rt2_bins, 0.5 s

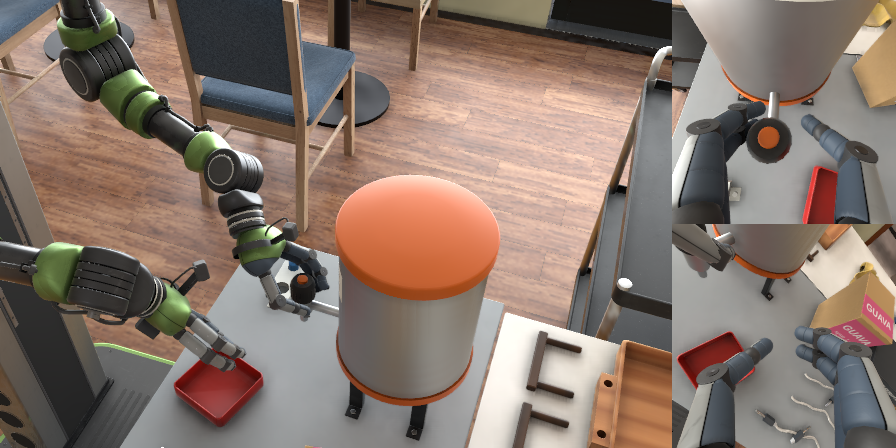R 486 -156 201, 69 11 -71, 57 -68 45, 24, tips 0 -21 145, 12 20 146, -12 20 146. L 554 6 166, 72 -6 -69, -8 -100 0, 41, tips 0 28 146, 12 -28 146, -12 -33 147. Camera 829 -703 1068, -22 68 -70, 95 31 0

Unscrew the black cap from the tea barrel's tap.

0 126 127 129 128 128 128 206 128 128 128 128 128 128 128 128 128 112 148 130 128 128 128 176 128 129 128 128 130 128 128 129 128
